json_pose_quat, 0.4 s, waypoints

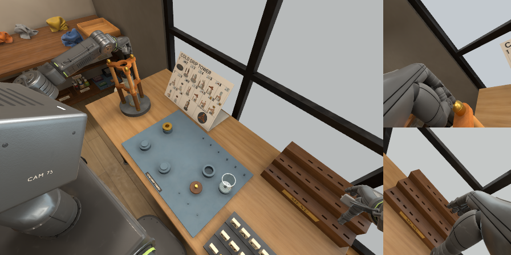R 519 -441 335, 0 0 -100, 100 0 0, 81, tips 13 -10 103, 18 89 104, 3 90 105, -11 90 102, -24 88 86. L 600 592 336, 39 12 -91, -79 -47 -40, 0, tips 18 -37 68, 15 -38 104, 5 -37 63, -9 -34 56, -19 -33 50. Base. Camera 141 -205 820, 48 39 -78, 66 -75 3
{"right": {"position": [0.519, -0.441, 0.335], "rotation": [0.001, -0.707, -0.707, 0.001], "gripper": 0.081, "thumb": [0.013, -0.010, 0.103], "index": [0.018, 0.089, 0.104], "middle": [0.003, 0.090, 0.105], "ring": [-0.011, 0.090, 0.102], "little": [-0.024, 0.088, 0.086]}, "left": {"position": [0.600, 0.592, 0.336], "rotation": [0.153, -0.845, 0.493, -0.140], "gripper": 0.000, "thumb": [0.018, -0.037, 0.068], "index": [0.015, -0.038, 0.104], "middle": [0.005, -0.037, 0.063], "ring": [-0.009, -0.034, 0.056], "little": [-0.019, -0.033, 0.050]}, "base": [0.000, 0.000, 0.000]}

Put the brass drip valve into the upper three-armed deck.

{"right": {"position": [0.519, -0.442, 0.335], "rotation": [0.000, -0.707, -0.707, 0.001]}, "left": {"position": [0.600, 0.592, 0.340], "rotation": [0.152, -0.846, 0.492, -0.140], "thumb": [0.019, -0.038, 0.069], "index": [0.015, -0.039, 0.105], "middle": [0.005, -0.036, 0.063], "ring": [-0.008, -0.033, 0.056]}, "base": [0.000, -0.001, 0.000]}
